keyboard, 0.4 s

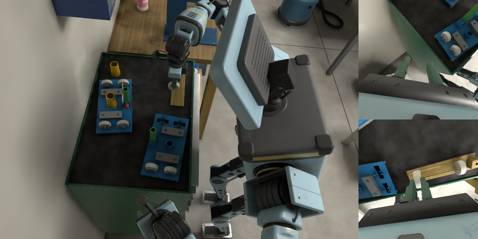R 46 918 772, 0 100 1, 9 -1 100, 15. L -33 900 238, -33 83 45, 81 1 58, 44. Base. Camera 1023, 6 84 54, 100 -7 0

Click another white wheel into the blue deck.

R> a27 f6 s89 e3 x15
